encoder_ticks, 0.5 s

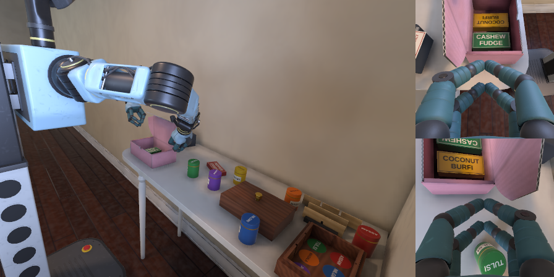R joints 118 80 -141 121 104 -32 30, 441 -225 879, 32 54 -78, 95 -17 27, 0, tips 19 -7 130, 19 6 131, -19 5 131, -19 -8 131. L joints 95 56 -113 97 135 -51 11, 472 130 900, -5 -68 -73, -99 10 -3, 0, tips 19 6 130, 19 -7 131, -19 -6 131, -19 7 130. Torso joints 671. Base. Camera -155 -844 1217, 75 58 -32, 63 -77 10
3389,2964,446,3426,3229,1681,2392,0,19,-7,130,19,6,131,-19,5,131,-19,-8,131,3124,2683,762,3157,3581,1471,2177,0,19,6,130,19,-7,131,-19,-6,131,-19,7,130,671,0,0,2048

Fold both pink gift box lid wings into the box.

3231,2865,648,3154,3644,1447,2088,0,19,-5,129,19,2,129,-19,1,129,-19,-4,129,3098,2628,803,3011,3645,1403,2099,0,19,5,130,19,-4,129,-19,-3,129,-19,3,129,671,0,0,2048
